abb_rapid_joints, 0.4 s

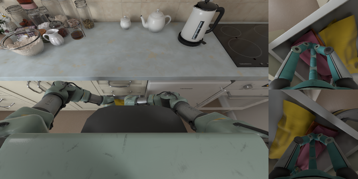R joints 43 0 -106 59 65 -73 -79, 375 8 518, 8 -9 -99, -100 -1 -8, 0, tips 0 -2 147, 1 7 146, -9 1 145. L joints 54 24 -125 79 -147 57 72, 363 204 520, 4 12 -99, 100 0 4, 0, tips 0 3 147, 7 -4 147, -7 -3 146. Torso joints 368. Base. Head 0 60. Camera 92 1 1386, 50 0 -87, 0 -100 0
T_ROB_R: MoveAbsJ [43.0,-0.2,-105.9,59.0,64.6,-72.5,-78.9], vmax, fine, tool0;
T_ROB_R: g_MoveTo 0.0;
T_ROB_R: Set_thumb [0.0,-2.1,147.1];
T_ROB_R: Set_index [1.2,7.2,146.1];
T_ROB_R: Set_middle [-8.7,1.0,145.2];
T_ROB_L: MoveAbsJ [54.0,23.7,-125.1,78.9,-146.6,56.6,71.8], vmax, fine, tool0;
T_ROB_L: g_MoveTo 0.0;
T_ROB_L: Set_thumb [0.0,3.1,146.7];
T_ROB_L: Set_index [6.7,-3.7,146.7];
T_ROB_L: Set_middle [-6.9,-3.5,146.4];
Set_torso [368.3];
Set_base [0.0,0.0,0.0];
Set_head [-0.1,59.9];

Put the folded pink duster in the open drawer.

T_ROB_R: MoveAbsJ [42.5,-0.5,-106.3,57.8,62.5,-71.4,-78.3], vmax, fine, tool0;
T_ROB_R: g_MoveTo 52.9;
T_ROB_R: Set_thumb [0.0,32.4,117.7];
T_ROB_R: Set_index [-33.1,-19.1,105.1];
T_ROB_R: Set_middle [28.3,-16.2,109.8];
T_ROB_L: MoveAbsJ [53.2,23.5,-124.7,78.0,-148.8,56.0,73.1], vmax, fine, tool0;
T_ROB_L: g_MoveTo 53.0;
T_ROB_L: Set_thumb [0.0,-29.7,119.5];
T_ROB_L: Set_index [-32.7,18.3,105.3];
T_ROB_L: Set_middle [32.0,18.8,105.9];
Set_base [-0.1,0.0,0.0];
